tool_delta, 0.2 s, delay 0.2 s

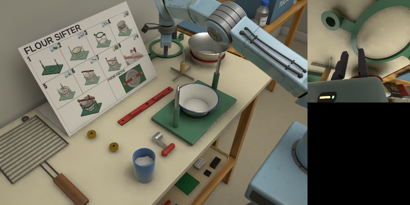R 51 655 1035, 0 100 0, 6 0 100, 26. Camera 1509, 0 68 73, 100 0 0

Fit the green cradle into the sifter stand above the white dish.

R500495520500500500475
